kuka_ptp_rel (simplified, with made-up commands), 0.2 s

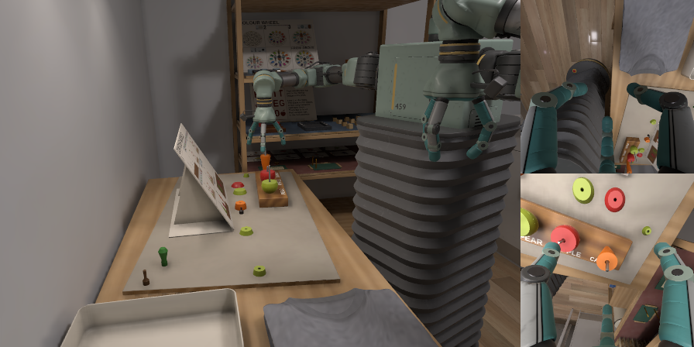R joints 100 110 -104 114 -129 106 -82, 227 -580 977, 0 0 -100, -60 -80 0, 142, tips 0 -82 147, 70 41 147, -71 41 147. L joints 96 58 -69 131 -121 136 36, 347 260 1141, 0 0 -100, 98 17 0, 66, tips 0 41 146, 36 -21 146, -35 -20 146. Torso joints 428. Base. Camera 948 644 1306, -47 -83 -30, -87 50 -3

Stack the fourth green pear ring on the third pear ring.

R: PTP_REL {A1 -0.84, A2 -1.97, A3 3.91, A4 -0.31, A5 -0.01, A6 3.78, A7 -0.47}
R: GRIP(126.2)
R: SET_thumb({thumb_x 0.0, thumb_y 13.2, thumb_z 0.1})
R: SET_index({index_x -10.3, index_y -6.3, index_z 0.2})
R: SET_middle({middle_x 9.4, middle_y -5.9, middle_z 0.1})
L: PTP_REL {A1 -0.01, A2 -0.01, A3 -0.03, A4 -0.05, A5 -0.02, A6 -0.01, A7 -0.04}
